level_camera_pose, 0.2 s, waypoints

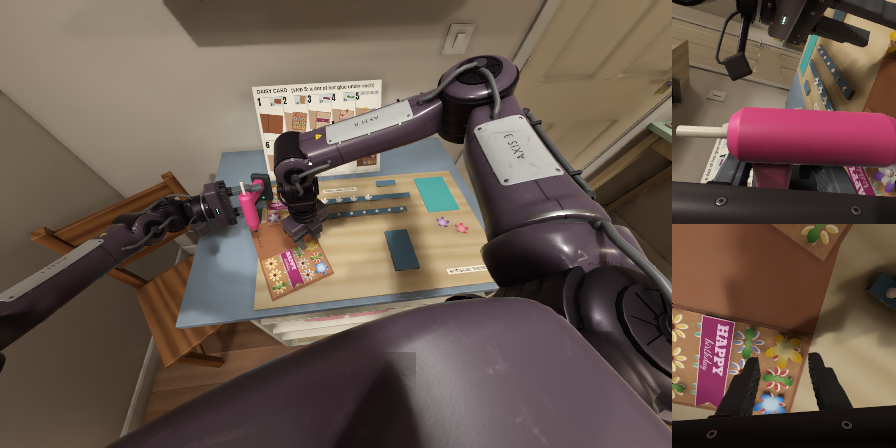R -73 543 324, 0 100 0, 72 0 69, 44. L -206 456 407, 91 11 39, -3 98 -20, 48. Base. Head -23 55. Camera 600, 0 82 57, 100 0 0
R482636331500600500572500569044 L449614352591511539497598480048 B500500500 E500500

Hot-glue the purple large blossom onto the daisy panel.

L449614352591511539497598480047 B501509470
